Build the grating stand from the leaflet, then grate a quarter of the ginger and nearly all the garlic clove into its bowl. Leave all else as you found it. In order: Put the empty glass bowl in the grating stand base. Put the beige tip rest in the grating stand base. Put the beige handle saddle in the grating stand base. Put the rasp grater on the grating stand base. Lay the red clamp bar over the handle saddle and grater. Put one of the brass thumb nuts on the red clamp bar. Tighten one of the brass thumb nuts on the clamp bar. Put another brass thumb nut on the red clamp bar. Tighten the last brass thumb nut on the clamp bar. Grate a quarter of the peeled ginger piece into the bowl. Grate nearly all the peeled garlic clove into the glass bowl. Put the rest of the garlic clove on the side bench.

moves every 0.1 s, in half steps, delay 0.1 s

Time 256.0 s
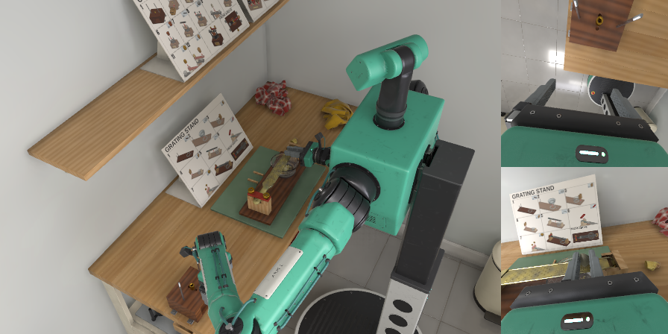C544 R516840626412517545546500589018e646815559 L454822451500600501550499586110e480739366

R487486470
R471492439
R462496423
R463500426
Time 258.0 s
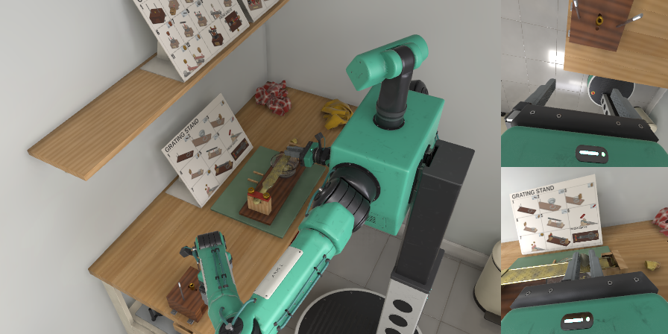C544 R516840626412517545546500589018e646815559 L454822451500600501550499586110e480739366

hold
hold
hold
hold
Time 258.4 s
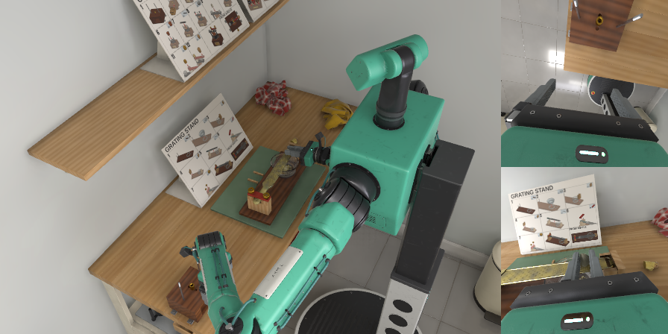C544 R516840626413517545546500589018e646815560 L454822451500600501550499586110e480739366

hold
R504500502
R504494502
R500488496
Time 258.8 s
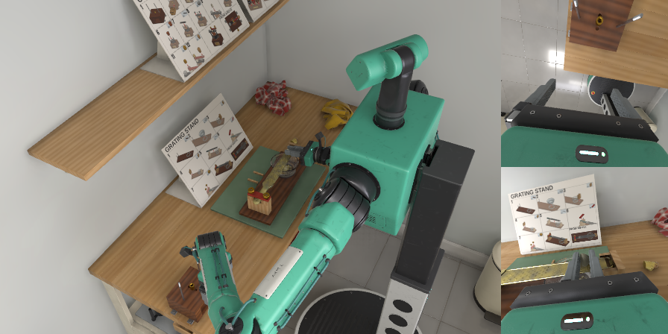C544 R516840626413517545546500589018e646815560 L454822451500600501550499586110e480739366

R486488467
R471492436
R463498421
R463500426
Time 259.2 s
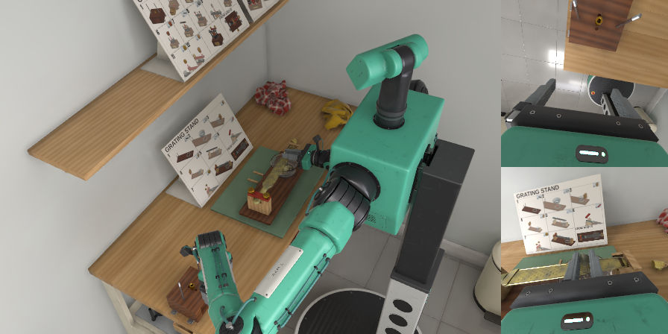C544 R512838618413517546546500589018e644816554 L454822451500600501550499586110e480739366

R477508454
R493514487
R509510514
R515504524
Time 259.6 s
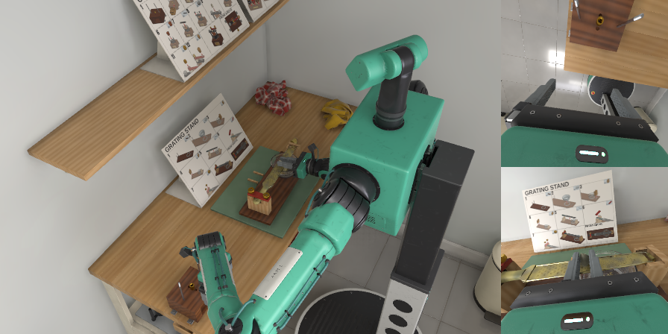C544 R507840610412516546546500589018e638818544 L454822451500600501550499586110e480739366

R517504527
R517504527
R517504527
R517504527
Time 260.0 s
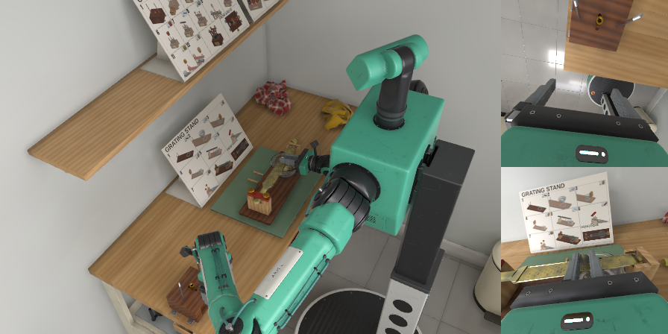C544 R510840615412516545546500589018e641817549 L454822451500600501550499586110e480739366

R518504530
R520504531
R518504530
R518504530
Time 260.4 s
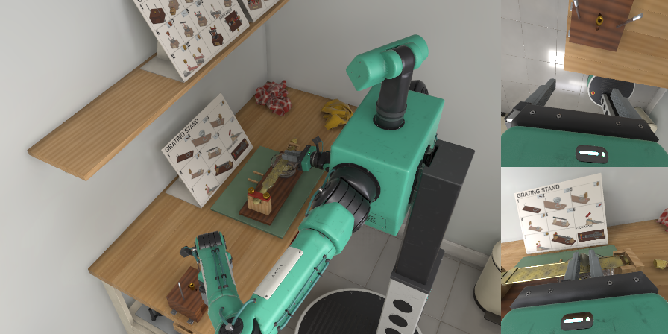C544 R512840620412516545546500589018e643817554 L454822451500600501550499586110e480739366

R518504530
R517502527
R511496517
R504488502
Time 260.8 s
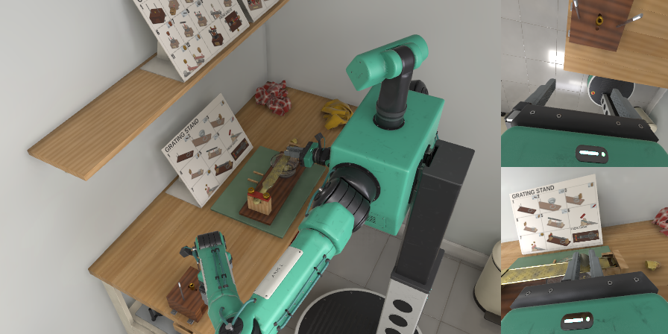C544 R516840626412517545546500589018e646815559 L454822451500600501550499586110e480739366

R487486470
R471492439
R464498424
R465500426
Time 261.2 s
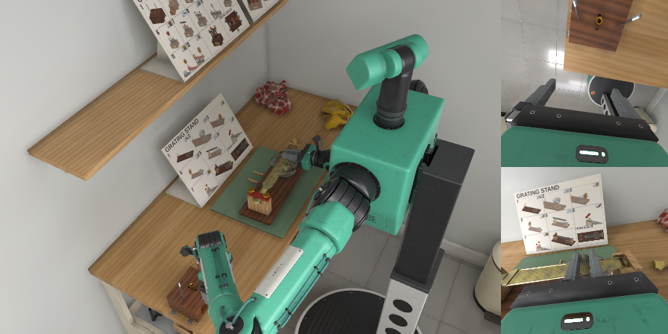C544 R512838618413517546546500589018e644816554 L454822451500600501550499586110e480739366

R479508455
R496514486
R509510514
R515504524
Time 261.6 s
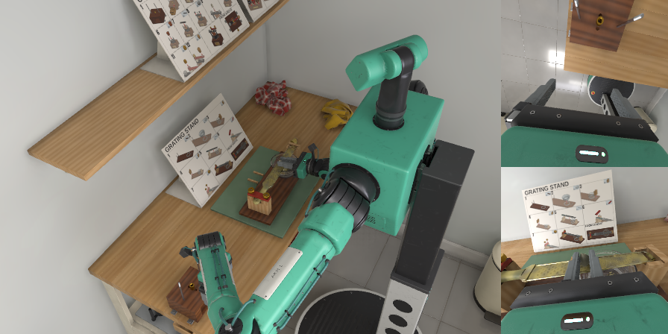C544 R507840610413517546546500589018e639818544 L454822451500600501550499586110e480739366

R517504527
R517504527
R516504529
R516504529
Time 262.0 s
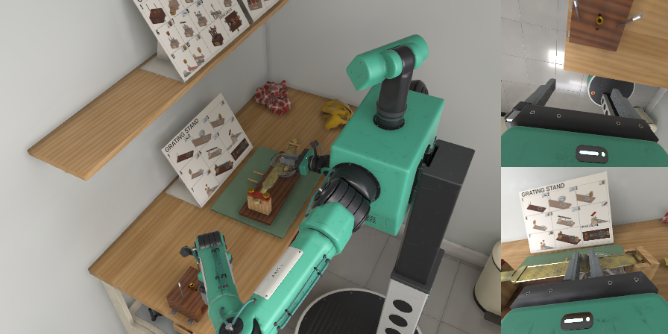C544 R510840614412516545546500589018e641817549 L454822451500600501550499586110e480739366

R518504530
R519502528
R519502528
R517502527
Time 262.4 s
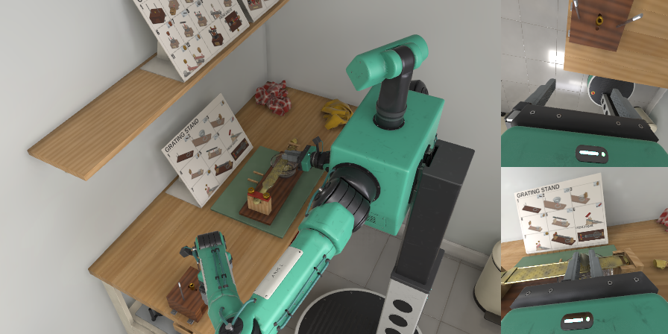C544 R512840620412516545546500589018e643817554 L454822451500600501550499586110e480739366

R516502529
R517502527
R511494517
R504488502
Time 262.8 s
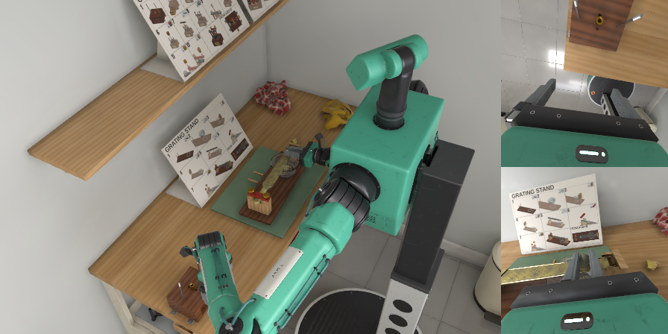C544 R516840626412517545546500589018e646815559 L454822451500600501550499586110e480739366

R487486470
R471492439
R464498424
R465500426
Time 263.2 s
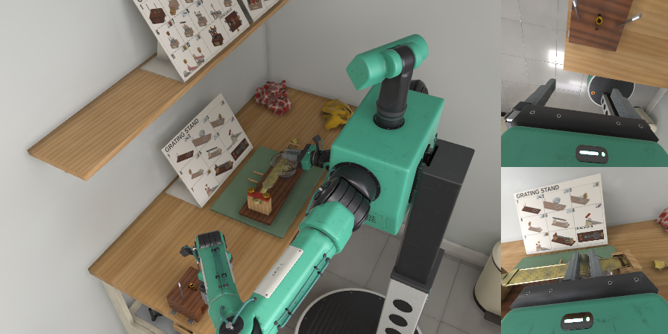C544 R512838618413517546546500589018e644816554 L454822451500600501550499586110e480739366

R479508455
R494514486
R507510513
R515504524
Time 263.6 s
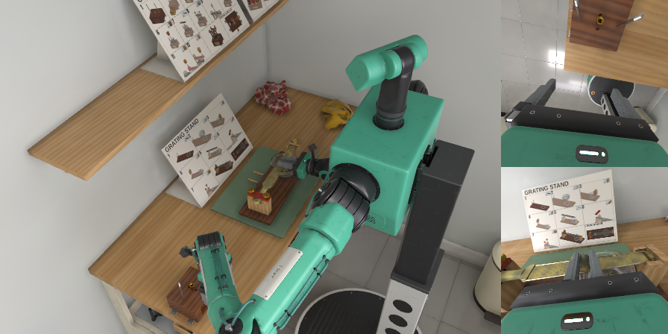C544 R507840610413517546546500589018e639818544 L454822451500600501550499586110e480739366

R517504527
R517502527
R516502529
R516502529
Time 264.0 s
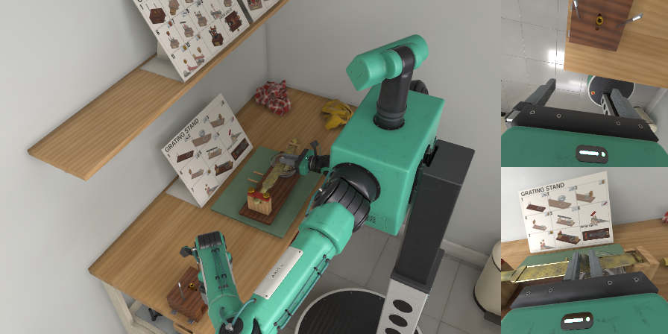C544 R510840615412516545546500589018e641818549 L454822451500600501550499586110e480739366

R519502528
R519502528
R517502527
R517502527
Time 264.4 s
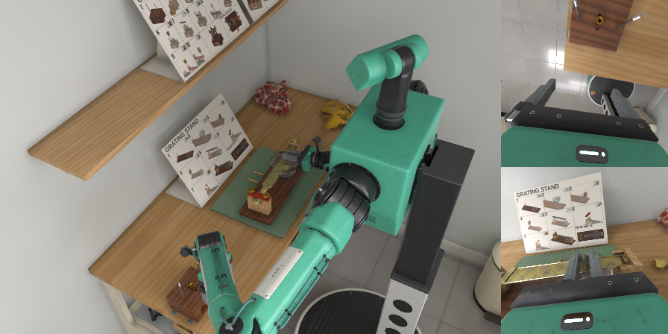C544 R513840620412517545546500589018e643816554 L454822451500600501550499586110e480739366

R517502527
R515502526
R511502517
R507502508
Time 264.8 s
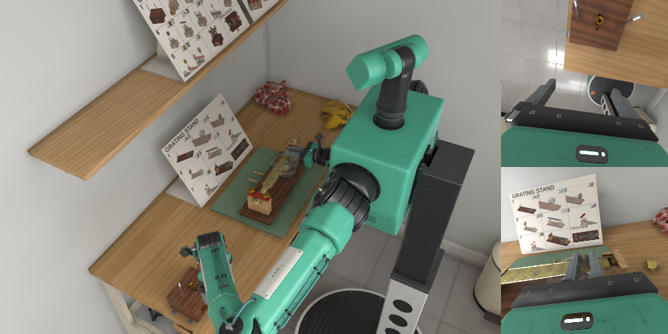C544 R516840626412517545546500589018e646815559 L454822451500600501550499586110e480739366

hold
hold
R504496502
R500490496
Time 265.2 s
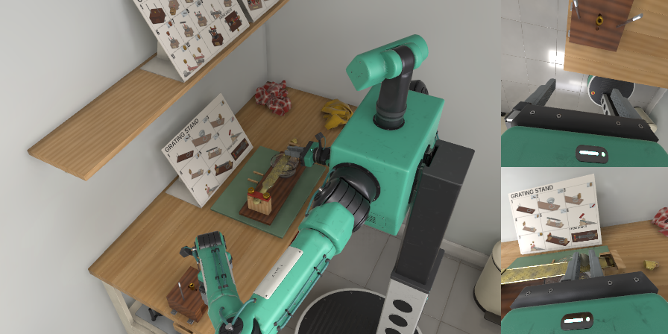C544 R516840626412517545546500589018e646815560 L454822451500600501550499586110e480739366

R486488467
R470492438
R462498423
R465500426
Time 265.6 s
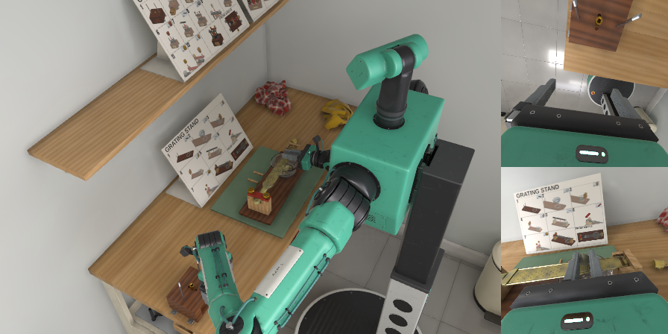C544 R513839620413517545546501589018e644816554 L454822452500600501550499586110e480739366

R479508455
R494514486
R508510511
R515506524
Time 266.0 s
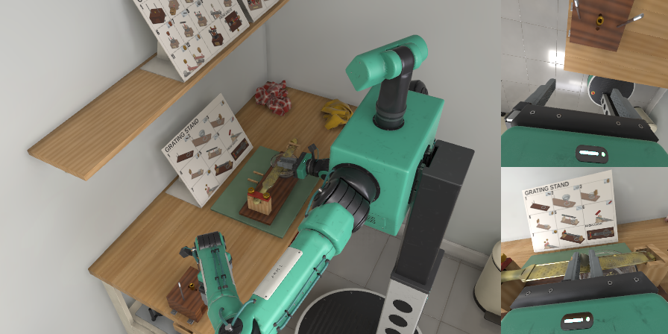C544 R507840610412516546546500589018e638818544 L454822451500600501550499586110e480739366

R518506530
R518506530
R518506530
R518506530
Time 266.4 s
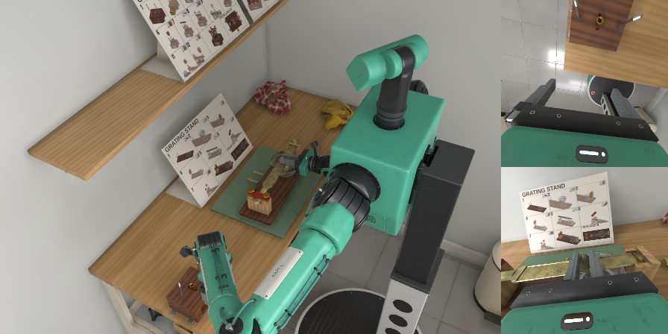C544 R510840614412516545546500589018e641818549 L454822451500600501550499586110e480739366

R518506530
R518506530
R518506530
R519506528
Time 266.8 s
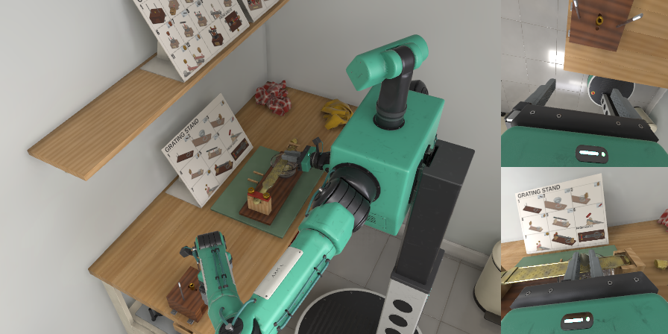C544 R513840620412515545546500589018e643817554 L454822451500600501550499586110e480739366

R519506528
R519504528
R514496521
R504490505
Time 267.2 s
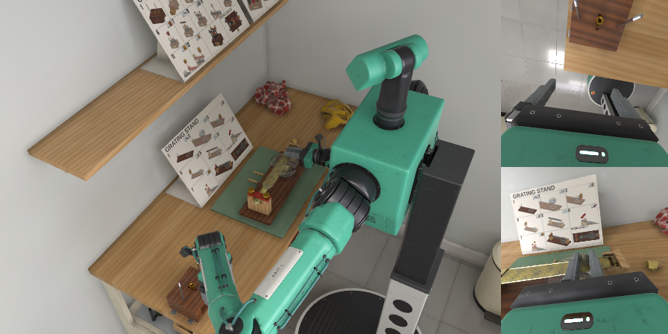C544 R515840625412516545546500589018e645815559 L454822451500600501550499586110e480739366

R487488470
R471492439
R464498424
R465502426
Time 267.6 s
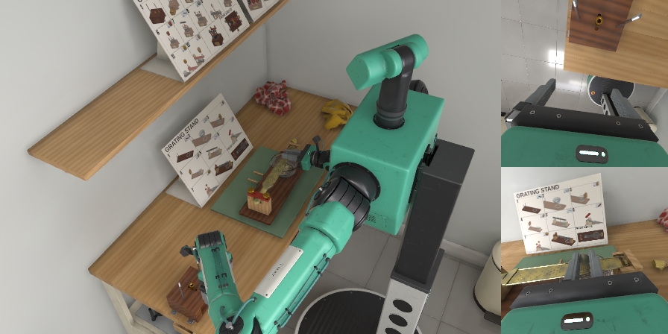C544 R512839618413517546546500589018e643817554 L454822451500600501550499586110e480739366

R479508455
R495514488
R509510514
R515506524
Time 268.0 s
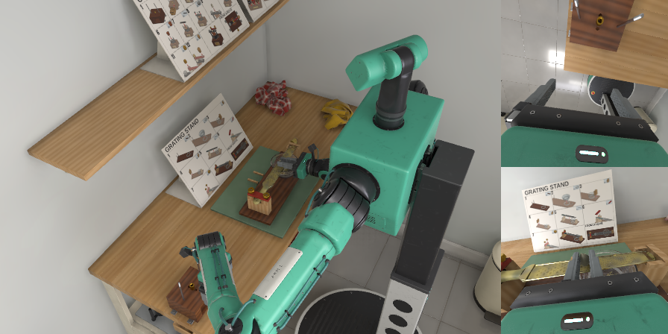C544 R507840610412516546546500589018e638818544 L454822451500600501550499586110e480739366

R517506527
R517506527
R518506530
R518506530
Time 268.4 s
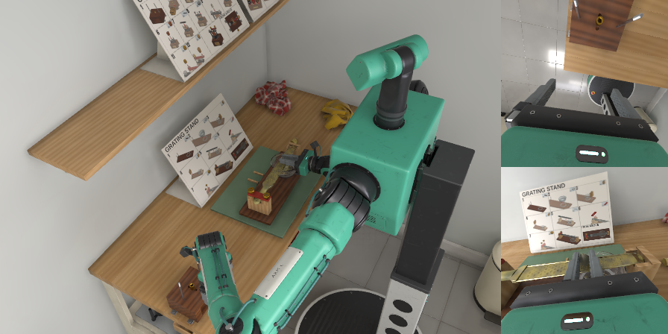C544 R510840615412515545546500589018e641818548 L454822451500600501550499586110e480739366

R518506530
R518506530
R520504531
R520506531
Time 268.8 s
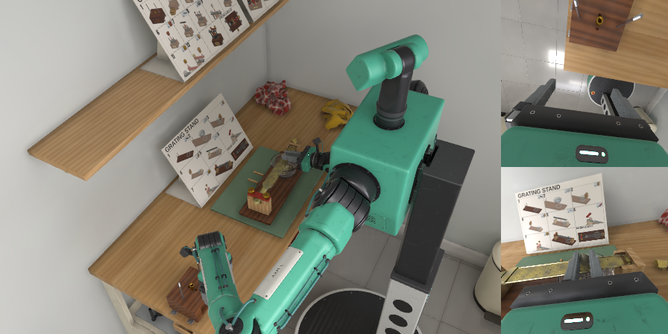C544 R513840620412515545546500589018e643817554 L454822451500600501550499586110e480739366

R519504528
R517504527
R513496518
R505490503
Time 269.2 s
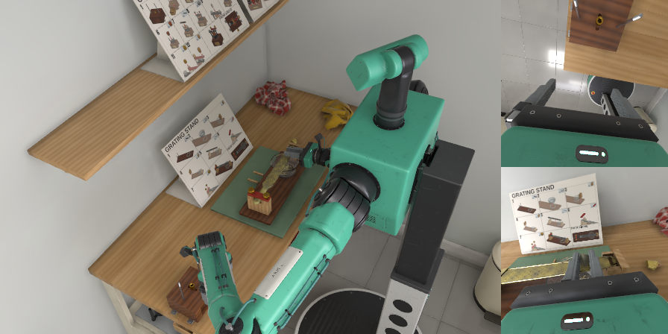C544 R515840626412517545546500589018e645815559 L454822451500600501550499586110e480739366

R488488471
R470492441
R461498425
R464502428
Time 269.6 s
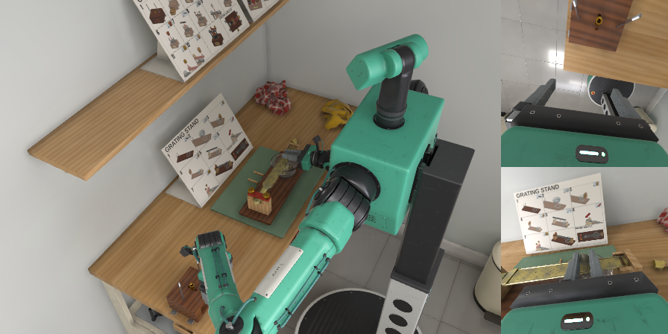C544 R512839618413517546546500589018e644816554 L454822451500600501550499586110e480739366

R479508455
R497514485
R508510511
R515506524
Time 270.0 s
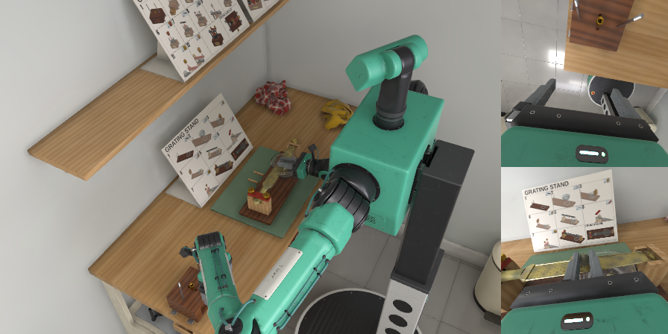C544 R507840610412516546546500589018e638818544 L454822451500600501550499586110e480739366

R518506530
R518506530
R518506530
R519506528
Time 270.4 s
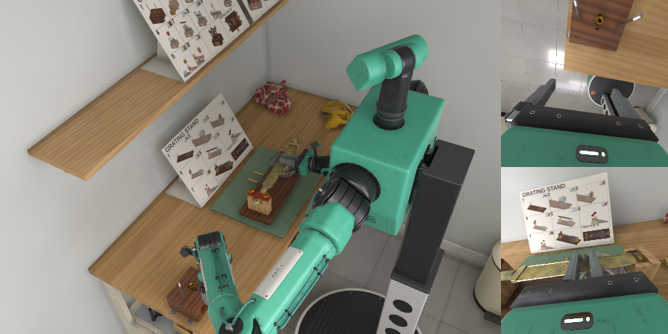C544 R510840614412515545546500589018e641818549 L454822451500600501550499586110e480739366

R519506528
R518506530
R518506530
R520504531
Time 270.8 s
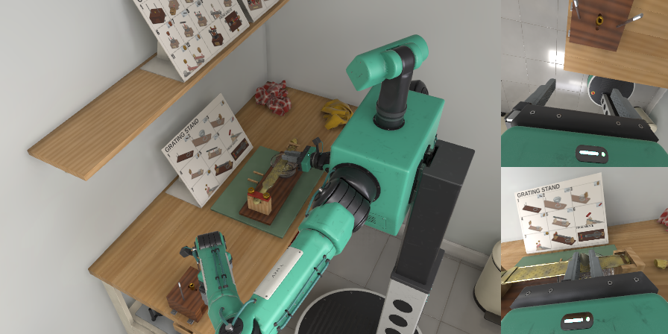C544 R513840620412516545546500589018e643817554 L454822451500600501550499586110e480739366

R518504530
R517504527
R513504518
hold
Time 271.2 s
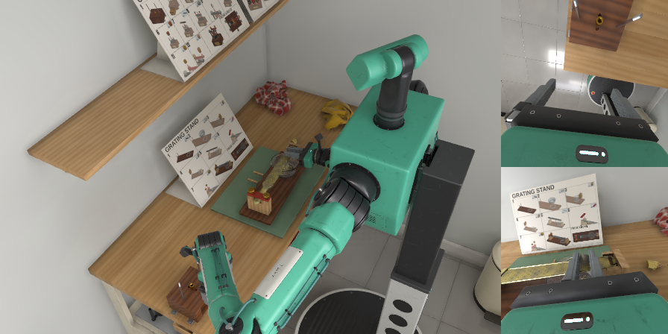C544 R515840626412516545546500589018e645815559 L454822451500600501550499586110e480739366

hold
hold
hold
hold
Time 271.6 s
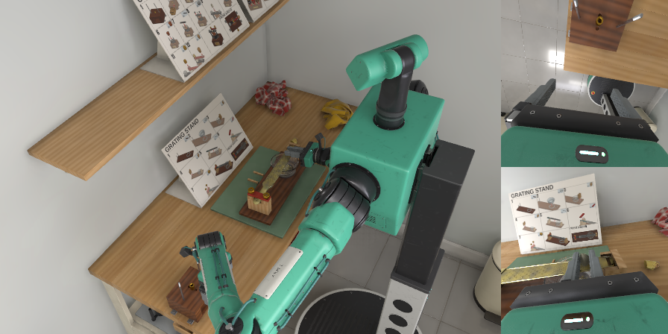C544 R516841626412516545546500589018e646815559 L454822451500600501550499586110e480739366

R504498502
R502492496
R487490470
R471492439
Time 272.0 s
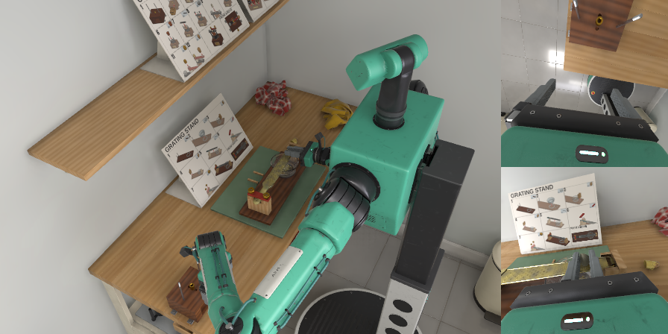C544 R515840625413517546546500589018e646815559 L454822451500600501550499586110e480739366

R464496424
R465502426
R479508455
R496512486
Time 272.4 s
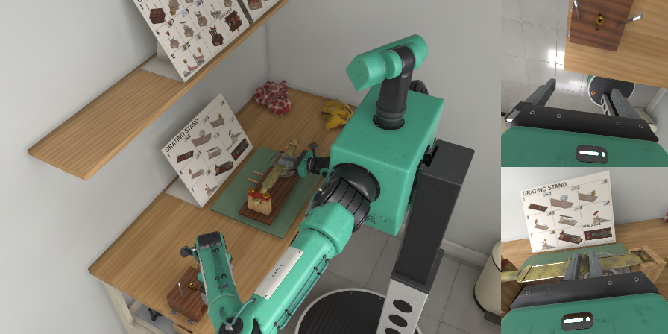C544 R508840610413517546546500589018e640818546 L454822451500600501550499586110e480739366

R509510512
R515508524
R516506529
R518506530
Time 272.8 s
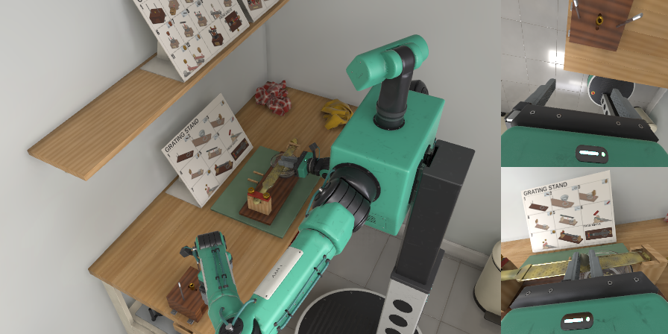C544 R509840612412517545546500589018e639818546 L454822451500600501550499586110e480739366

R518506530
R518506530
R518506530
R520506531
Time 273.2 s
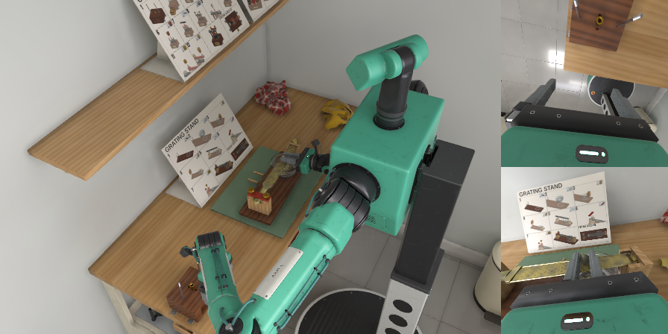C544 R511841618412516545546500589018e642817551 L454822451500600501550499586110e480739366

R520506531
R519506528
R519506528
R517504527
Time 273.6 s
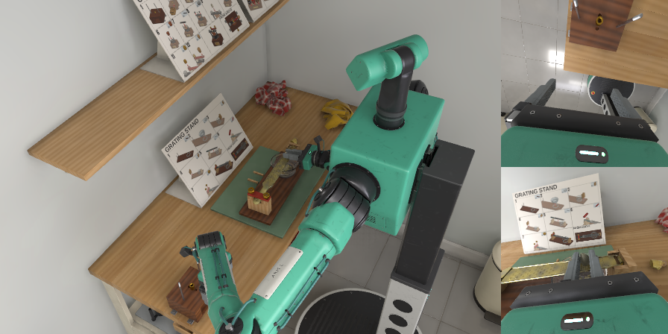C544 R514841623412516545546500589018e644816556 L454822451500600501550499586110e480739366

R513498518
R504492505
R487490473
R473492440
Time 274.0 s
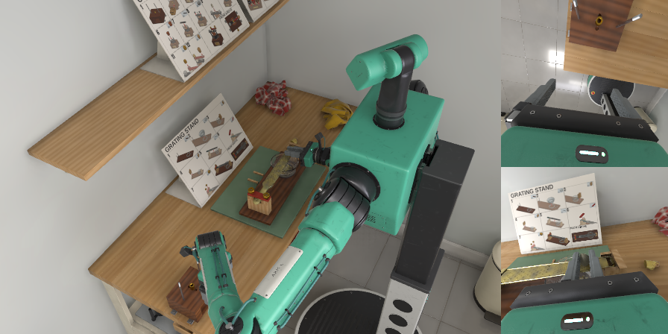C544 R516840626413517545546500589018e646815559 L454822451500600501550499586110e480739366

R464496424
R465502426
R477508454
R494514486
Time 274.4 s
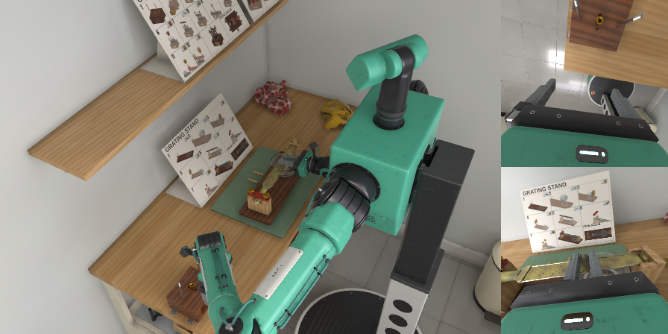C544 R508840610413517546546500589018e640818546 L454822451500600501550499586110e480739366

R508510511
R515506524
R518506530
R518506530
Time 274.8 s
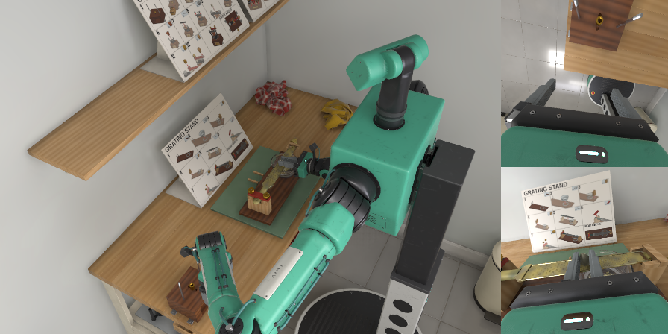C544 R509841612412516545546500589018e639818546 L454822451500600501550499586110e480739366

R518506530
R518506530
R520506531
R520506531
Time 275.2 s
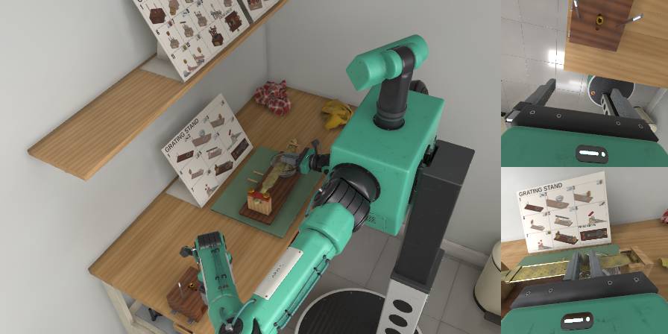C544 R511841618412516545546500589018e642817551 L454822451500600501550499586110e480739366

R521506529
R519506528
R518506530
R519504528
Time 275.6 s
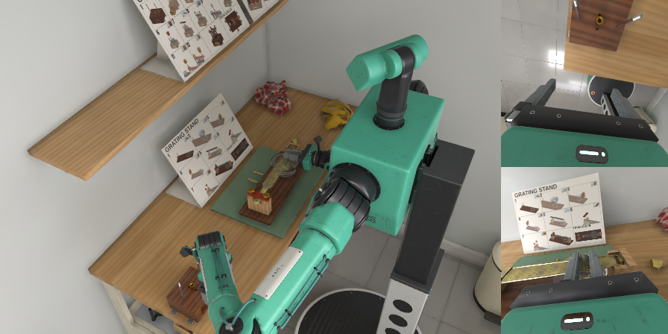C544 R514841622412516545546500589018e644816556 L454822451500600501550499586110e480739366

R515498519
R504490505
R487488473
R471492439
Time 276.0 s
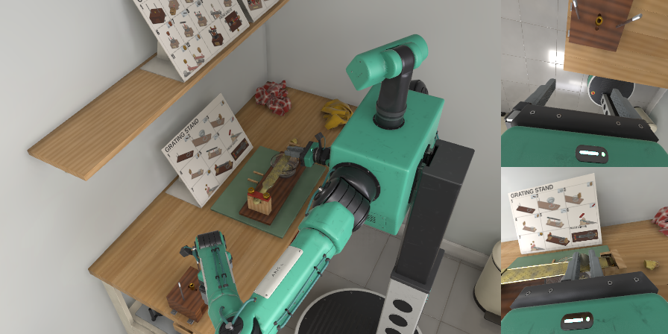C544 R515840625413517545546500589018e646815559 L454822452500600501550499586110e480739366

R464498424
R465502426
R478508456
R496514486
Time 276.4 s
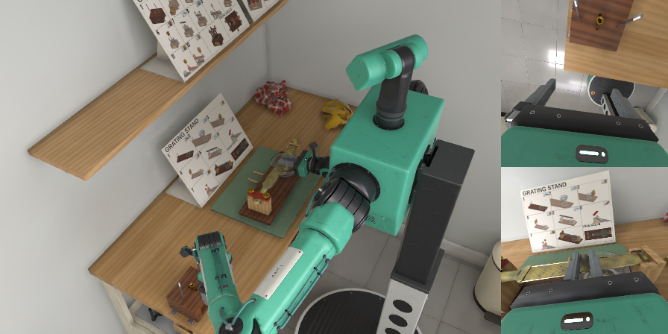C544 R508840610413517546546500589018e640818546 L454822451500600501550499586110e480739366

R508512511
R515506524
R518506530
R518506530
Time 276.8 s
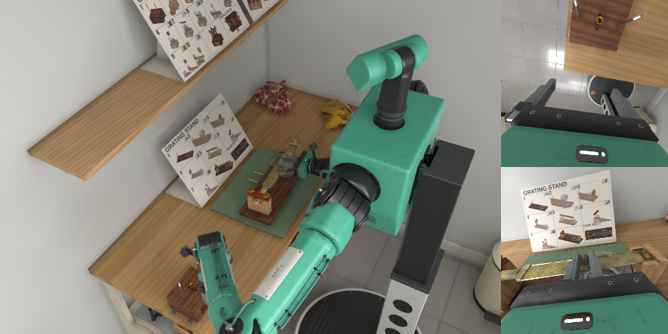C544 R509841612412516545546500589018e639818546 L454822451500600501550499586110e480739366

R518506530
R519506528
R519506528
R518506530
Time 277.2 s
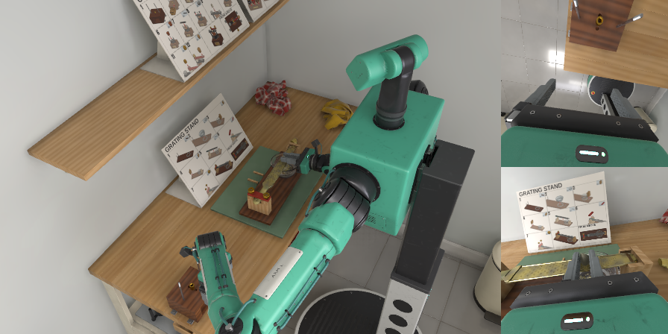C544 R511841617412516545546500589018e642817551 L454822451500600501550499586110e480739366

R520506531
R520506531
R519504528
R517504527
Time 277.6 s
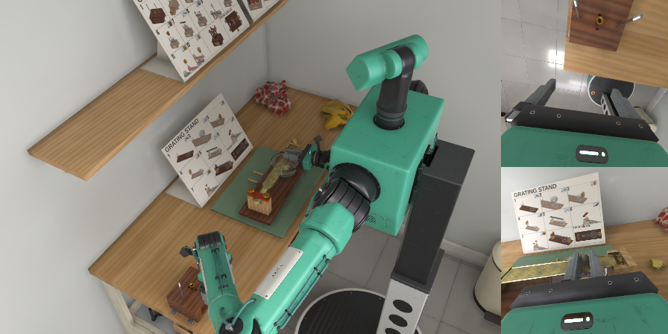C544 R514841623412516545546500589018e644816556 L454822451500600501550499586110e480739366

R513504518
hold
hold
hold
